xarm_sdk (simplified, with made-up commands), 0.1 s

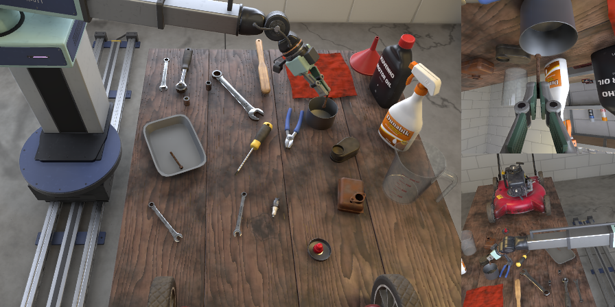R 245 956 861, 38 64 -67, -85 52 1, 4. Base. Camera 1066 658 1666, -59 3 -80, 2 100 2
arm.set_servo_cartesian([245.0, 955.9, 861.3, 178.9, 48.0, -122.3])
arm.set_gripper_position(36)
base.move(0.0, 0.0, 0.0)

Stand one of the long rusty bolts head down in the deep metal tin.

arm.set_servo_cartesian([243.3, 959.9, 853.7, 179.5, 48.3, -121.4])
arm.set_gripper_position(3)
base.move(-0.2, 0.0, 0.0)
